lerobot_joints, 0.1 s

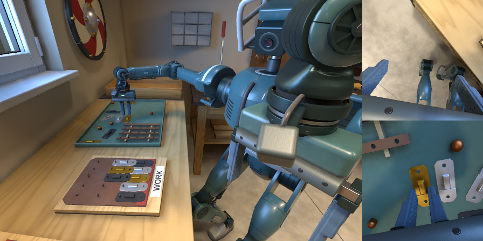R joints 76 95 -73 93 -88 93 -60, 343 -565 47, -1 1 -100, 85 -52 -1, 19. L joints 143 47 -119 99 -55 97 -135, 415 243 250, 0 0 -100, 0 -100 0, 110. Torso joints 241. Base. Camera 613 307 455, -52 -72 -46, -82 58 2
{"right_j1.pos": 75.6, "right_j2.pos": 94.7, "right_j3.pos": -73.5, "right_j4.pos": 93.0, "right_j5.pos": -88.2, "right_j6.pos": 92.5, "right_j7.pos": -59.8, "right_grip.pos": 17, "left_j1.pos": 142.7, "left_j2.pos": 46.6, "left_j3.pos": -119.1, "left_j4.pos": 98.9, "left_j5.pos": -54.8, "left_j6.pos": 97.0, "left_j7.pos": -134.7, "left_grip.pos": 100, "t1.pos": 241.3, "forward.pos": 0.0, "left.pos": 0.0, "turn_left.pos": 0.0}

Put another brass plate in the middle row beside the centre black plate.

{"right_j1.pos": 74.9, "right_j2.pos": 94.8, "right_j3.pos": -74.1, "right_j4.pos": 93.3, "right_j5.pos": -88.2, "right_j6.pos": 91.2, "right_j7.pos": -59.7, "right_grip.pos": 17, "left_j1.pos": 142.7, "left_j2.pos": 46.6, "left_j3.pos": -119.1, "left_j4.pos": 98.9, "left_j5.pos": -54.8, "left_j6.pos": 97.0, "left_j7.pos": -134.7, "left_grip.pos": 100, "t1.pos": 241.3, "forward.pos": -0.1, "left.pos": -0.1, "turn_left.pos": 0.0}
